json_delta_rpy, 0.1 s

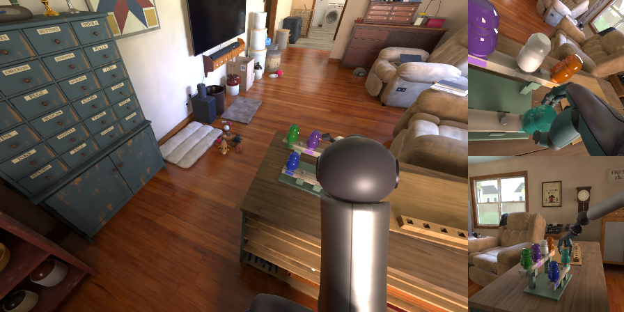R 659 -15 163, -2 0 -100, 88 -48 -2, 49, tips 15 14 124, 24 78 125, 6 79 125, -10 41 62, -21 40 56. Base. Camera 18 188 735, 66 30 -69, 41 -91 0

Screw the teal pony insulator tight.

{"arm": {"rotation": {"roll": -0.1, "pitch": -0.1, "yaw": 7.4}, "grip": 0.50, "ring": {"ring_x": 0.1, "ring_y": 0.0, "ring_z": 1.3}}}
